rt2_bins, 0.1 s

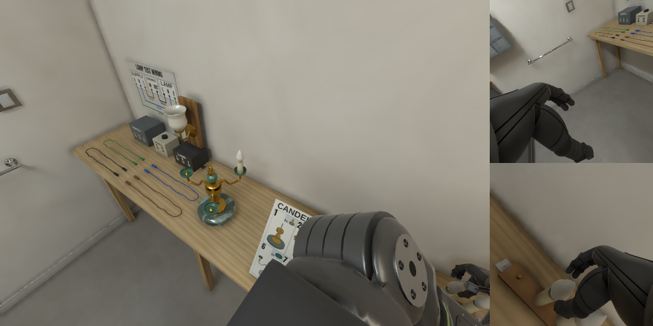R -262 -632 916, 0 0 -100, 17 -99 0, 43, tips 12 11 104, 20 67 105, 6 67 105, -8 34 55, -18 33 50. L 401 301 1098, 0 -28 -96, -100 -1 0, 65, tips 13 -1 104, 20 -78 106, 5 -78 105, -8 -34 55, -18 -33 50. Base. Head -53 41. Camera 100 -67 1594, 46 -60 -66, -79 -61 0

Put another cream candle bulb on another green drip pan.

0 128 129 126 128 128 128 117 128 128 128 128 128 128 128 128 128 128 128 128 128 128 128 128 128 128 128 128 128 49 128 128 128 128 128 128 128 128 128 128 128 128 128 128 128 128 128 128 128 128
